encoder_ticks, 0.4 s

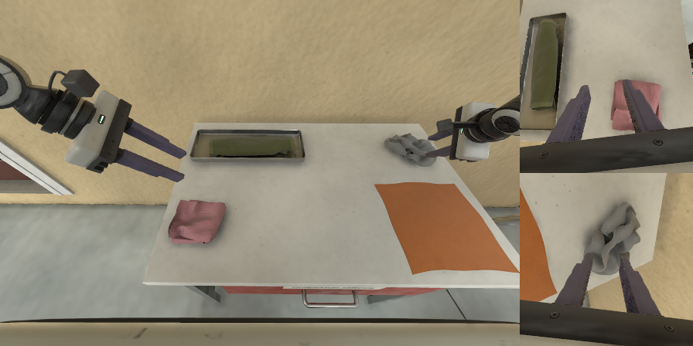R joints 97 72 -113 89 64 -50 -45, 581 -523 903, 52 -22 -82, 80 -19 56, 41. L joints 87 72 -83 119 109 -62 -42, 425 179 1000, 16 -57 -80, -99 -12 -12, 50. Torso joints 366. Base. Head 0 52. Camera 145 0 1328, 62 0 -79, 0 -100 0
3157,2868,764,3066,2782,1482,1539,41,3039,2871,1101,3403,3292,1345,1565,50,366,0,0,2048,2049,2639

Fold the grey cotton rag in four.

3114,2863,740,3056,2757,1588,1530,41,3037,2872,1100,3403,3290,1347,1564,50,367,0,0,2048,2049,2640
